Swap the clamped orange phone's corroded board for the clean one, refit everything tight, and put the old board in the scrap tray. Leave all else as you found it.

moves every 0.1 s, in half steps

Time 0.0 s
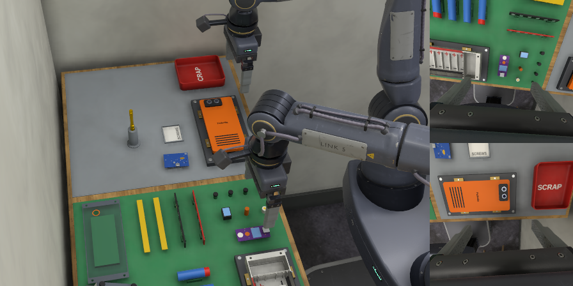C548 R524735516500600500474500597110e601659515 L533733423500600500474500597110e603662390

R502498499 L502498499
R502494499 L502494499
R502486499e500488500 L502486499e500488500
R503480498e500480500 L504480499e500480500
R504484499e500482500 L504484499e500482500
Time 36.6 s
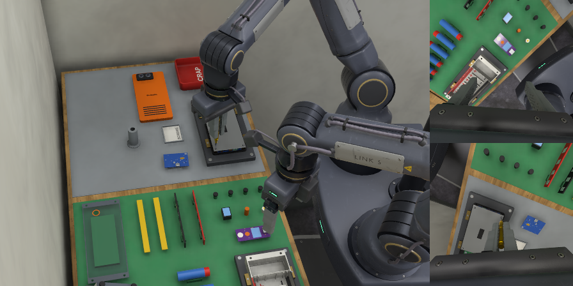C548 R513746478500600500429500429007e559666538 L544730413500600500564500577088e614656380

R502506503500372500500
R502506503500372500500
R501506502500382500500
R501506502500422500500
R501506502500468500500
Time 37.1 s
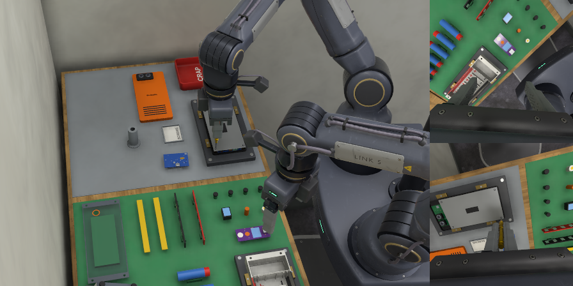C548 R513746478501600500510500401007e554672543 L544730413500600500564500577088e614656380

hold
hold
R501500502
R501494502499508503500
R501494502499548503500
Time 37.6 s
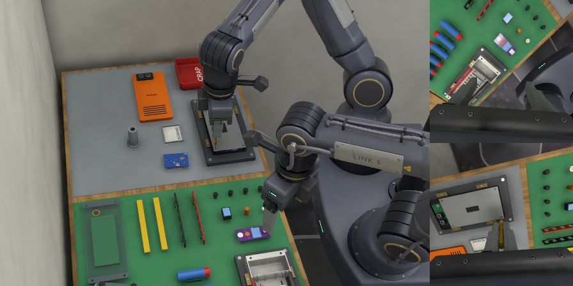C548 R513746479500600500506500400007e554671543 L544730413500600500564500577088e614656380

R503494501500594500500
R502496499500618500500e515482483
R500498500500626500500
R500500500500624500500
R500498500500624500500
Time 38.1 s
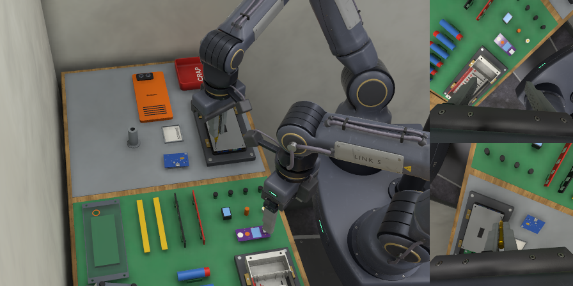C548 R513746478500600500416500446007e559666539 L544730413500600500564500577088e614656380

R502498499500624500500
R503498501500626500500
R501498502500626500500
R500498500500624500500
R500498500500626500500
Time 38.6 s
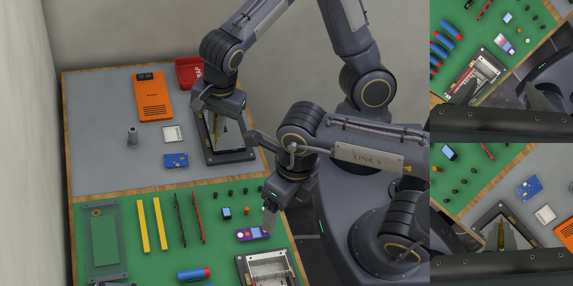C548 R513746478500600500414500552007e563662534 L544730413500600500564500577088e614656380

R501500502500626500500e508492487
R501500502500626500500
R501500502500626500500
R503498501500626500500
R503498501500624500500
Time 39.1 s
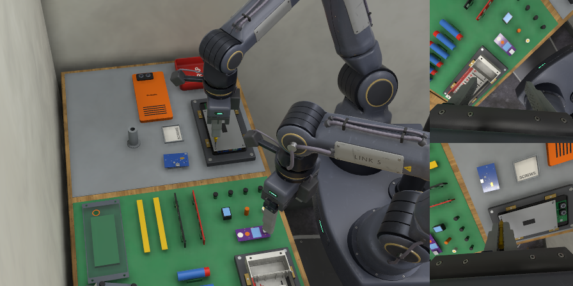C548 R513746479500600500510500599007e566660529 L544730413500600500564500577088e614656380

R503498501500624500500
R501498502500624500500
R503498501500626500500
R503500501500624500500
R503500501500624500500
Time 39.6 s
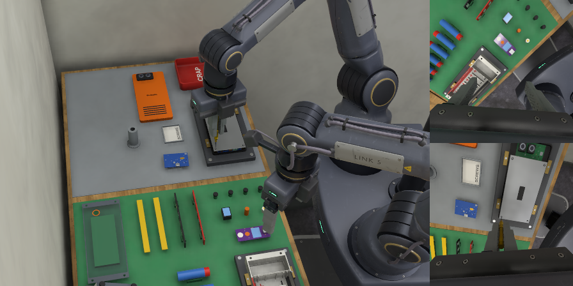C548 R513746479500600500594500535007e569657525 L544730413500600500564500577088e614656380

R503498501500628500500
R503498501500626500500e507496488
R503500501500614500500
R501506502500576500500
R503510501501522502500
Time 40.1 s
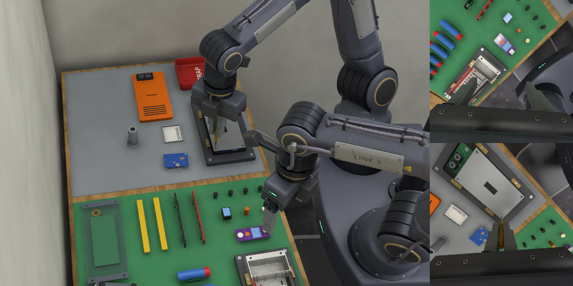C548 R513746479500600500586500449007e571656521 L544730413500600500564500577088e614656380

R503508501501456502500
R501506502500404500500
R501506502499378498500
R501506502500372500500
R501506502500374500500
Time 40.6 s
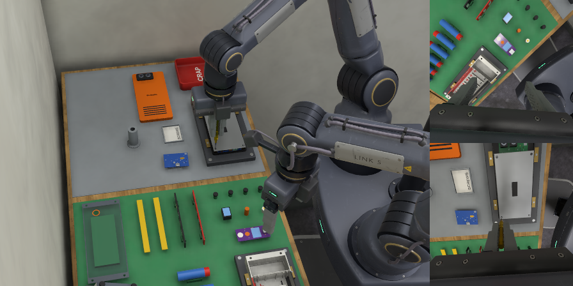C548 R513746479500600500594500533007e569657524 L544730413500600500564500577088e614656380

R501506502500372500500
R501506502500372500500
R501506502500374500500
R501506502502370499500
R501506502501372502500e482514519
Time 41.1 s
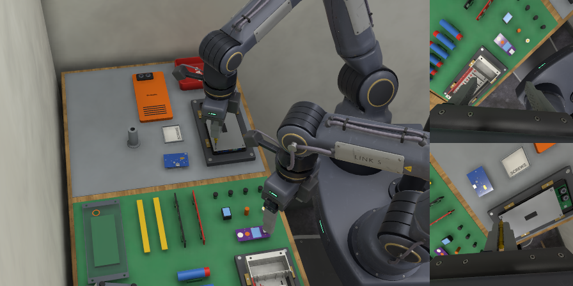C548 R513746478500600500511500599007e566659528 L544730413500600500564500577088e614656380

R501506502501372502500
R501506502500372500500
R501506502500370500500
R501506502500370500500
R501506502501372502500
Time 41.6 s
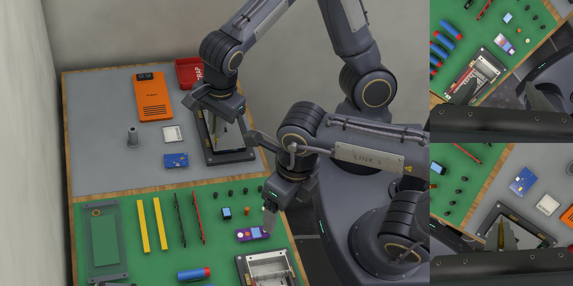C548 R513746478500600500415500552007e563662533 L544730413500600500564500577088e614656380

R501506502501374502500
R503506501500374500500e481518522
R503506501500374500500
R501506502500372500500
R502506503500374500500
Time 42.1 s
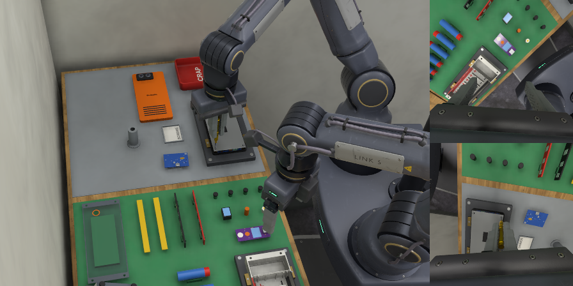C548 R513746478500600500415500447007e559666538 L544730413500600500564500577088e614656380

R502506503500374500500
R502506503500370500500e478526524
R501506502500372500500
R501506502500382500500
R501506502500424500500
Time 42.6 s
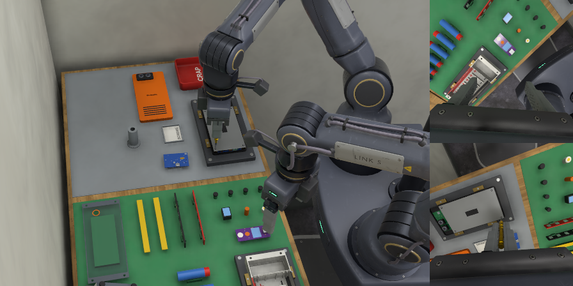C548 R513746478500600500505500400007e554672543 L544730413500600500564500577088e614656380

R501506502498468501500
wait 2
R501502502
R501500502
R506500508
R509498513501502502500
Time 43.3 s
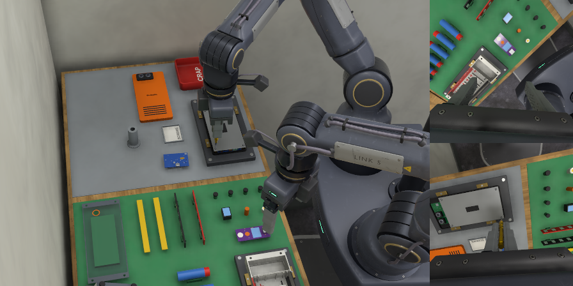C548 R513746479500600499512499401007e554672544 L544730413500600500564500577088e614656380

R509490511500518500500
R508484504500538500500
R508484502500570500500
R510490501500596500500
R511494502500612500500
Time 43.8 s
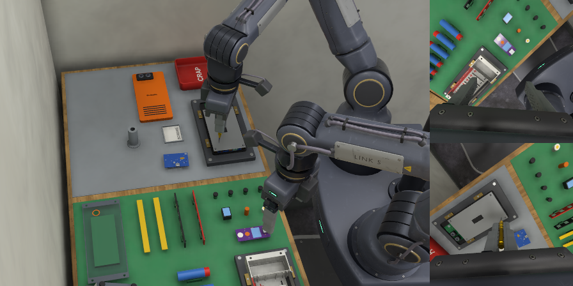C548 R515744480500600499465500406007e560668543 L544730413500600500564500577088e614656380

R511498502500614500500e520482487
R511498502500616500500e518484488
R511498502502614499500
R511498502500616500500
R511498502500616500500
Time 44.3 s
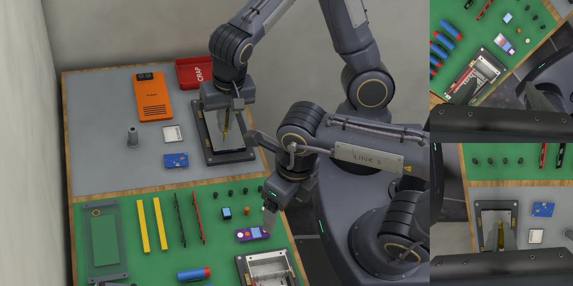C548 R518744481500600500402500481007e566663539 L544730413500600500564500577088e614656380

R511498502500614500500
R511498502500614500500
R511500502500614500500
R511500502500614500500
R511500502500614500500
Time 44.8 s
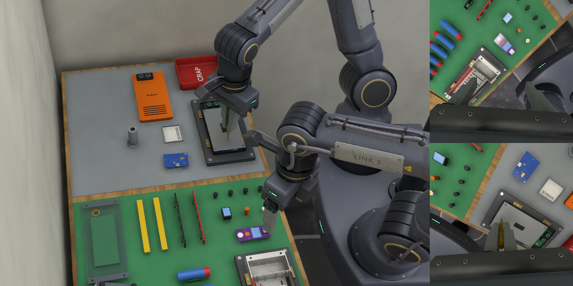C548 R520744481500600500433500574007e571659535 L544730413500600500564500577088e614656380

R513500501500616500500
R511500502500614500500
R511500502500616500500
R511500502500616500500
R513500501500614500500
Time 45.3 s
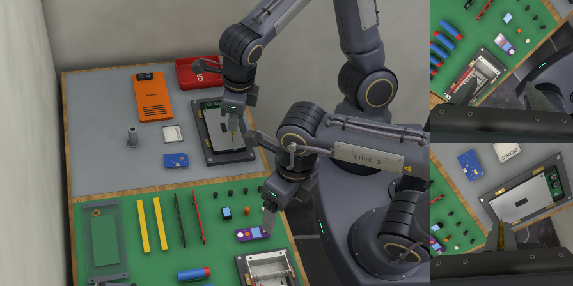C548 R523744482500600500529500596007e575657533 L544730413500600500564500577088e614656380

R513500501500616500500e511496498
R512500504500616500500
R512500504500616500500
R513500501500614500500
R513500501500616500500
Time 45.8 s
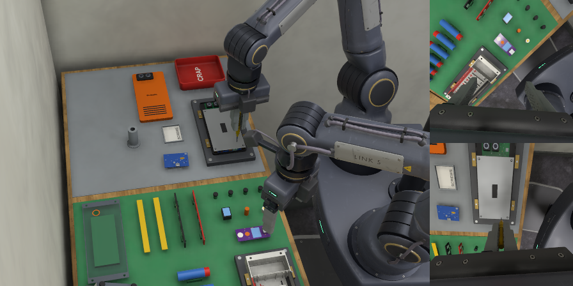C548 R525744482500600500597499524007e578656531 L544730413500600500564500577088e614656380

R511500502500614500500
R508500502500596500500
R507500500501572502500
R506500501501540502500
hold
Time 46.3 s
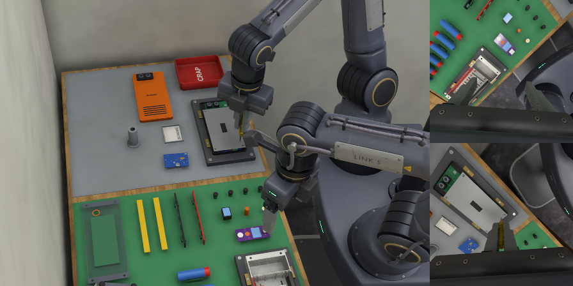C548 R527745482500600500588500452007e580655530 L544730413500600500564500577088e614656380

R501498502500502500500
hold
R503500501
R509502499
R513504498
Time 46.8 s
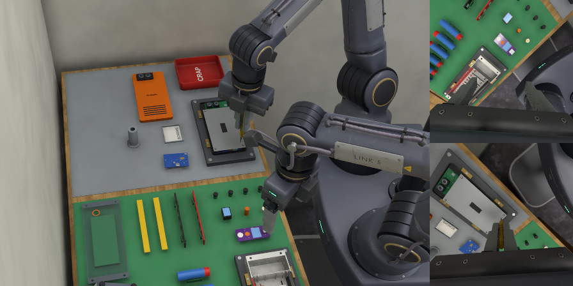C548 R528745482500600500587500451007e580655530 L544730413500600500564500577088e614656380

R513506498
R507506500
R504508499
R503510501500492500500
R503506501500452500500
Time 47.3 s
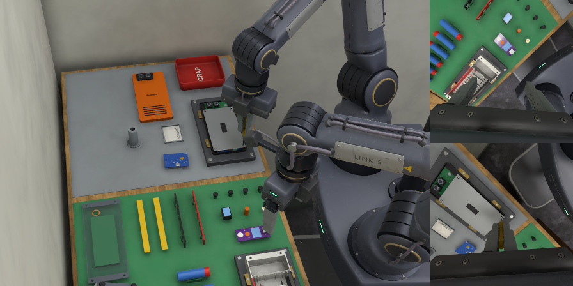C548 R529747482500600500589500455007e581654530 L544730413500600500564500577088e614656380

R501506502500406500500
R501506502500378500500
R501504502499374498500
R501504502500372500500
R501506502500374500500
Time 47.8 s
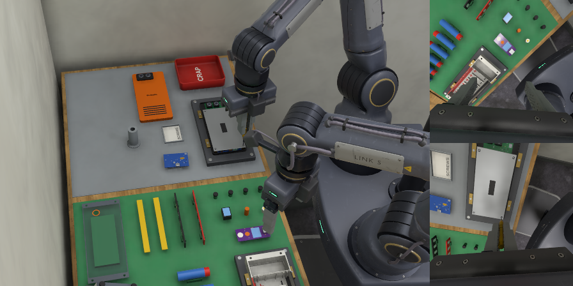C548 R529747482500600500583500556007e580655532 L544730413500600500564500577088e614656380

R501506502500374500500
R501504502502374499500e484508513
R501506502500372500500
R501506502500374500500
R501504502500374500500
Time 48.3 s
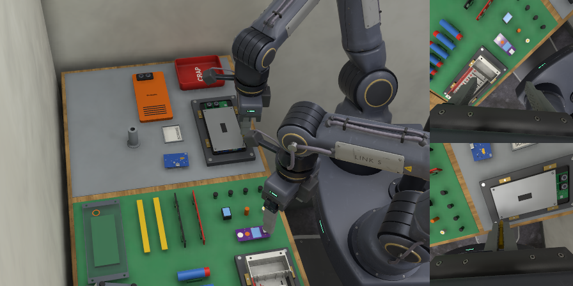C548 R529747482500600500485500599007e577657535 L544730413500600500564500577088e614656380

R501504502501374502500
R501506502501374502500
R501506502501372502500
R501504502500374500500
R501506502500372500500
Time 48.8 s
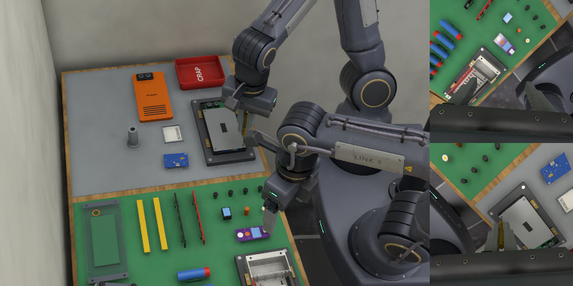C548 R529747482500600499404500529007e576658537 L544730413500600500564500577088e614656380

R501506502501376502500
R501504502501376502500
R501504502500374500500e482512517
R501506502500372500500
R501506502500374500500
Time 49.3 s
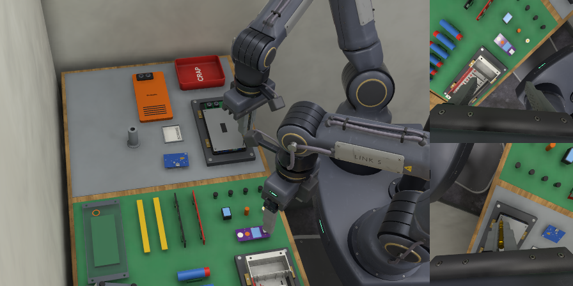C548 R529747482500600500424500435007e572660541 L544730413500600500564500577088e614656380

R501506502500372500500
R501506502500374500500
R501506502498382501500
R501506502498422501500
hold
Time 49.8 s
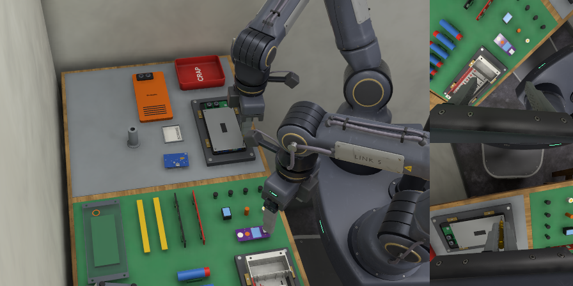C548 R529747482500600500514500401007e569663545 L544730413500600500564500577088e614656380

R501506502500494500500
hold
R501504502
R503498501
R503494501500508500500
R502492499500550500500
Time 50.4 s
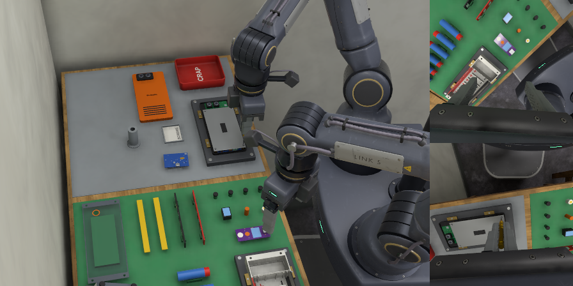C548 R529746482500600500513500401007e569663545 L544730413500600500564500577088e614656380

R502494499500596500500
R502498499501618502500
R503500501501622502500
R500498500500624500500e509492489
R501498502500626500500
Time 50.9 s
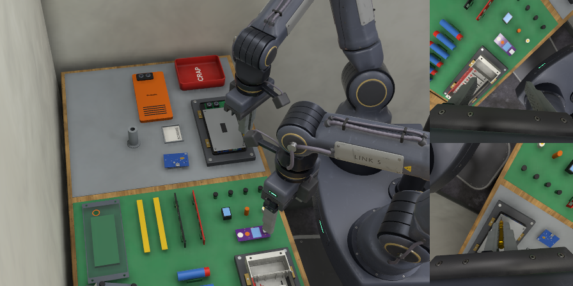C548 R529746482500600500425500434007e573660541 L544730413500600500564500577088e614656380

R501500502500626500500
R502500499500624500500
R502498499500624500500
R502498499500624500500
R501498502500624500500
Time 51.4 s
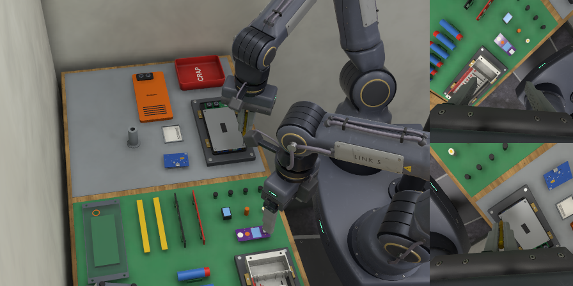C548 R529746482500600500408500540007e576658537 L544730413500600500564500577088e614656380

R501500502500624500500
R501498502500626500500
R503498501500626500500
R503498501500626500500
R503500501500624500500
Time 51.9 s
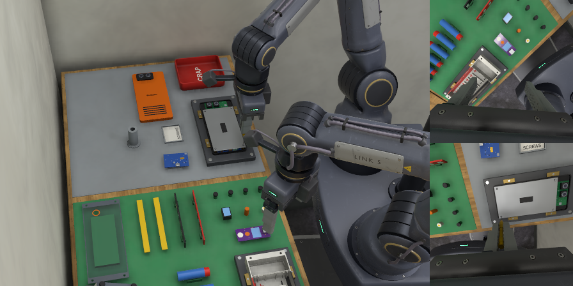C548 R529746482500600500495500600007e578656535 L544730413500600500564500577088e614656380

R501500502500626500500
R501500502500624500500
R503498501500624500500
R503498501500626500500
R503498501500624500500e502498496
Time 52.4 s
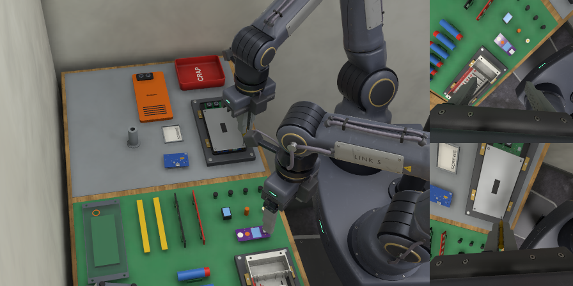C548 R529746482500600500587500548007e580655532 L544730413500600500564500577088e614656380

R503500501500628500500
R503500501500624500500
R503500501500616500500
R503504501501574502500
R501510502501520502500
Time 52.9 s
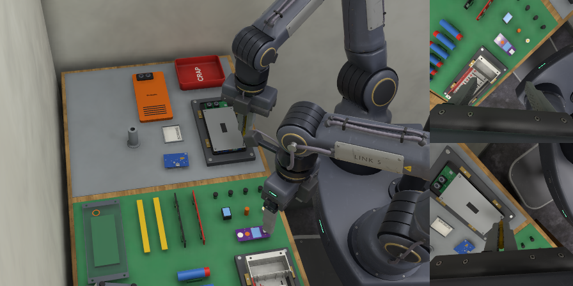C548 R529746482500600500588500453007e581654531 L544730413500600500564500577088e614656380

R500508500500456500500
R500506500500404500500
R500506500500378500500
R500506500500374500500
R500506500500374500500
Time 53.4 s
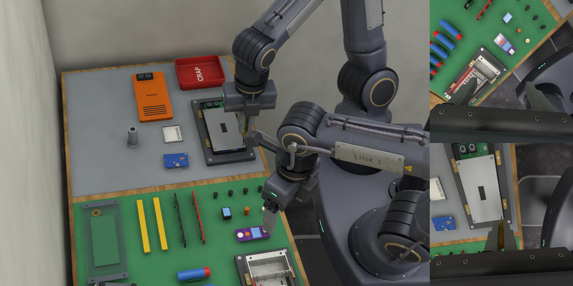C548 R529747482500600500597500526007e579655532 L544730413500600500564500577088e614656380

R500506500500372500500
R501506502500374500500
R501506502500372500500
R501506502500374500500e487508513
R503506501500370500500
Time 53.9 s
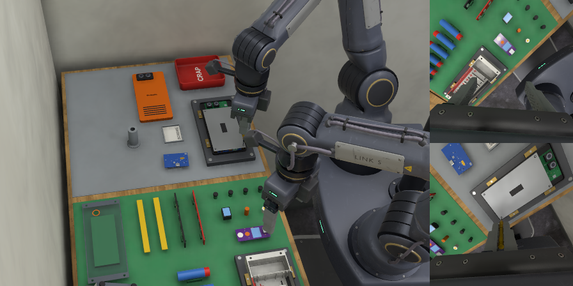C548 R529747482500600500520500598007e578656534 L544730413500600500564500577088e614656380

R503506501500370500500
R503506501500370500500
R501506502502372499500
R501506502502372499500
R501506502500372500500
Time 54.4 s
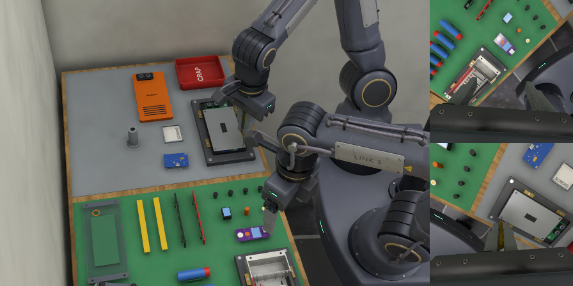C548 R529747482500600500420500560007e575658537 L544730413500600500564500577088e614656380

R503506501500372500500
R503506501500372500500
R501506502500372500500e485514517
R501506502500372500500
R501506502500370500500
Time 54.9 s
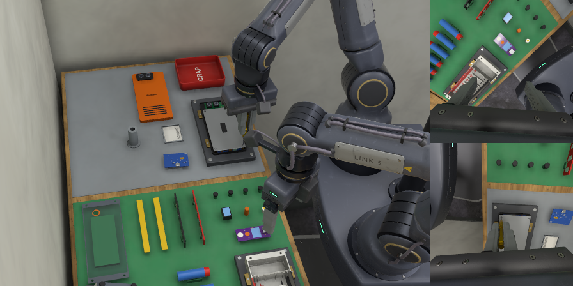C548 R529746482500600500411500455007e573660540 L544730413500600500564500577088e614656380

R501506502500370500500
R501506502498372501500
R501506502498372501500e481516522
R501506502500380500500
R501506502500424500500
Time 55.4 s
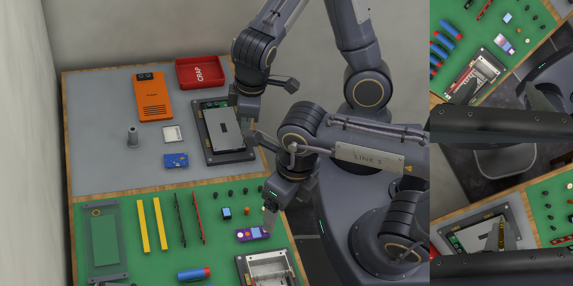C548 R529746482500600500502500400007e569664545 L544730413500600500564500577088e614656380

R501506502498470501500
hold
R501506502500498500500
hold
hold
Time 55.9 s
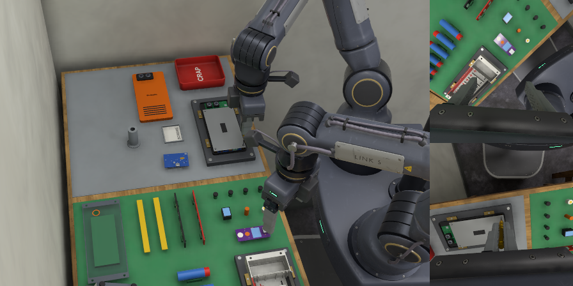C548 R529746482500600500515500401007e568664546 L544730413500600500564500577088e614656380

R501500502
R501494502500506500500
R501494502500548500500
R502494499501594502500
R502496499501622502500
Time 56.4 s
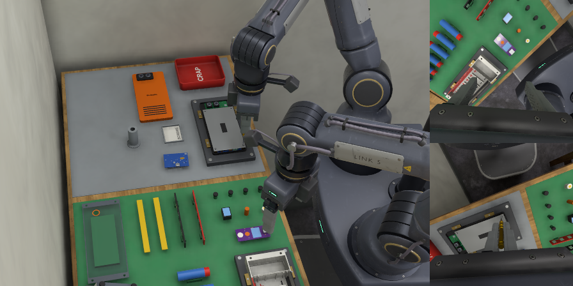C548 R529746482500600500482500402007e570663544 L544730413500600500564500577088e614656380

R502498499500626500500
R502500499500624500500
R502498499500624500500
R503498501500624500500
R501498502500624500500
